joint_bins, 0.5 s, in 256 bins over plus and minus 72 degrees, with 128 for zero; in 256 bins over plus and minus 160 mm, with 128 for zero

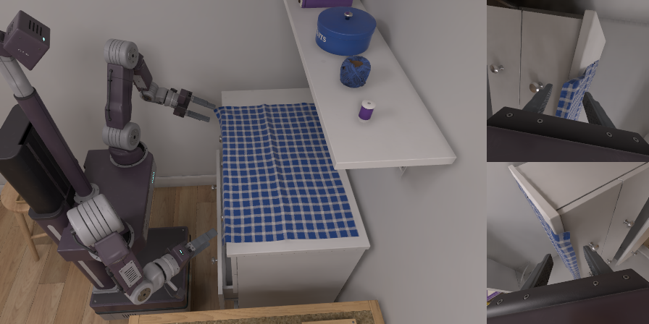R joints 56 27 142 78 75 -64, 375 -216 866, 70 65 -30, -39 0 -92, 64. L joints 71 22 143 95 65 -70, 377 376 865, 91 -13 -38, 39 0 92, 64. Torso joints 479. Camera 454 -729 1842, 4 64 -76, 100 -6 0

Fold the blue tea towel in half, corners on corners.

121 142 127 146 135 104 148 119 146 128 146 143 107 149 128
